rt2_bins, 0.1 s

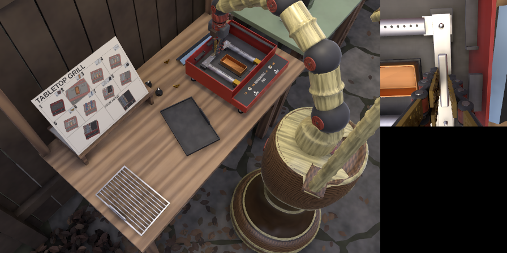R 610 -334 902, 0 0 -100, 97 -24 0, 13. Base. Camera 184 794 2218, 23 -44 -87, -89 -45 0

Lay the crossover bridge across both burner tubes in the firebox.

0 128 128 128 128 128 128 204 128 128 128
